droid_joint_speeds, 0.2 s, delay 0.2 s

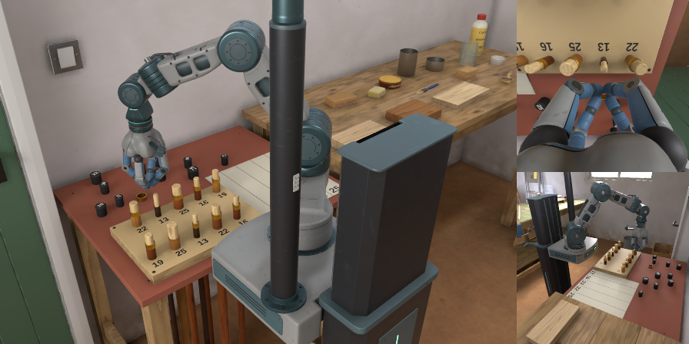R joints 48 -90 28 93 2 57 -4, 493 154 121, 3 1 -100, 72 69 3, 11, tips 0 -12 156, 14 0 156, 0 18 157, -16 0 157. Torso joints 573. Base. Camera -580 645 827, 66 -54 -51, -64 -77 -2

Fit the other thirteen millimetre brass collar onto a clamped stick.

[0.04, -0.12, -0.08, 0.14, 0.00, -0.07, 0.08, 1.00, 0.000, 0.000, 0.000, 0.000, 0.000, 0.000, 0.000, 0.000, 0.000, 0.000, 0.000, 0.000, 0.000, 0.000, 0.000, 0.00]
